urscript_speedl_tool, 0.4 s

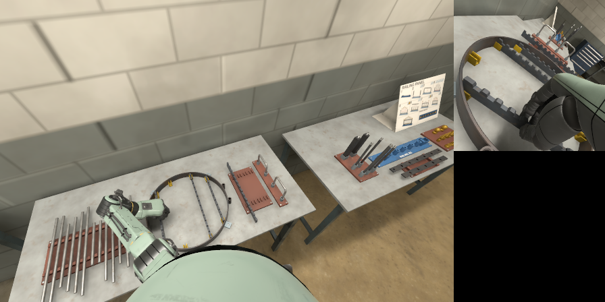R -326 916 390, 4 100 0, 93 -4 37, 3, tips 19 44 148, 31 66 150, 7 66 150, -14 51 67. Head -3 49. Camera 956, 0 75 66, 100 0 0

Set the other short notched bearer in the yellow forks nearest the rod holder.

speedl(in_tool([0.001, 0.004, 0.028, 0.00, 0.00, 0.00]), a=5)
rq_move(254)
set_thumb([0.000, 0.000, 0.000])
set_index([0.000, 0.000, 0.000])
set_middle([0.000, 0.000, 0.000])
set_ring([0.000, 0.000, 0.000])
set_head([0.00, 0.00])
